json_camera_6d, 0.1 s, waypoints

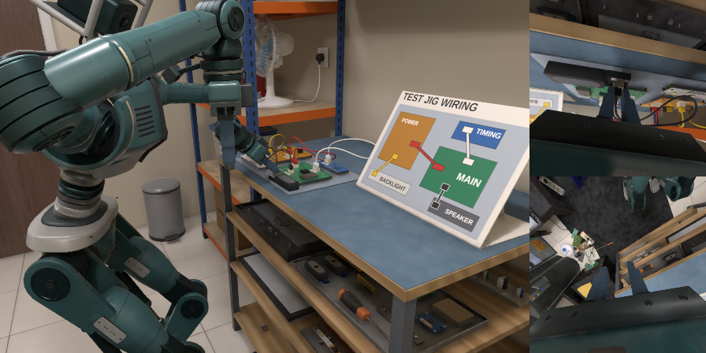R -61 -40 661, 4 94 33, -10 -33 94, 33. L 25 -27 1213, 62 54 56, -44 -35 83, 13. Base. Camera 424, -4 -94 -33
{"right": {"position": [-0.061, -0.040, 0.661], "rotation": [-0.994, 0.067, -0.085, -0.102, -0.326, 0.940], "gripper": 0.033}, "left": {"position": [0.025, -0.027, 1.213], "rotation": [-0.646, 0.763, -0.019, -0.441, -0.353, 0.825], "gripper": 0.013}, "base": [0.000, 0.000, 0.000]}

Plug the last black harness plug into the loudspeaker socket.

{"right": {"position": [-0.059, -0.040, 0.662], "rotation": [-0.994, 0.077, -0.084, -0.104, -0.317, 0.943], "gripper": 0.033}, "left": {"position": [0.026, -0.021, 1.217], "rotation": [-0.648, 0.759, -0.052, -0.433, -0.311, 0.846], "gripper": 0.000}, "base": [0.000, 0.000, 0.000]}
